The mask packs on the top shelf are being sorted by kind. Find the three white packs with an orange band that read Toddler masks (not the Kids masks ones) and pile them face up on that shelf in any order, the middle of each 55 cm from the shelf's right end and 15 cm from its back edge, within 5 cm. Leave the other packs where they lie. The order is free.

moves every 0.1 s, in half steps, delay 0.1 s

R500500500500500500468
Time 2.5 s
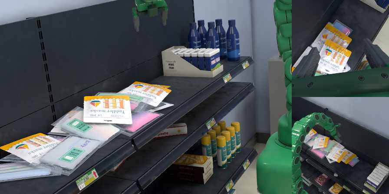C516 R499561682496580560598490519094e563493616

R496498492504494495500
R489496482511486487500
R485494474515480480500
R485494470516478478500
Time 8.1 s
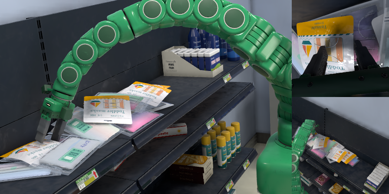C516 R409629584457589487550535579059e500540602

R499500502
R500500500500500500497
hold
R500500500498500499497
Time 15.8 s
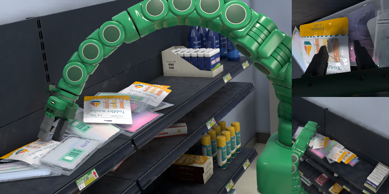C516 R410628586453586480546544578063e502541609

R495504490515506488500
R495504496516506489500
R496504499514506490500
R499506497510504491500
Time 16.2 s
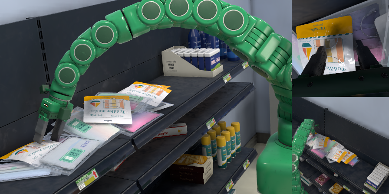C516 R408629584459591491551531580064e498541598

R498506499506502496500
hold
R500498500
hold
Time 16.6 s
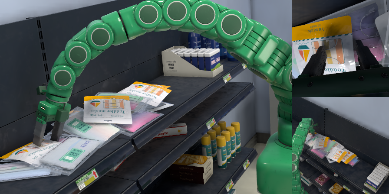C516 R408630584463593496554525580064e496542594

hold
R499504497
R499506497500500500497
R501506503
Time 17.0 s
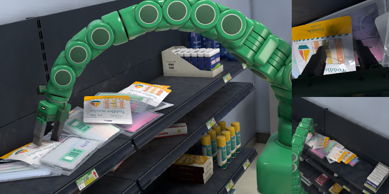C516 R408630583463593496554525580064e496542594

R504504508500500500497
R507504511498500499497
R507504511497500501497
R507504511497498501497
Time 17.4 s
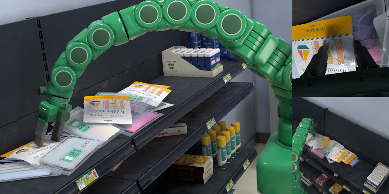C516 R409631585463593496554525580058e496542595

R509504511497498503497
R509506511494498504497
R507504511494498504497
R506502508495498503497
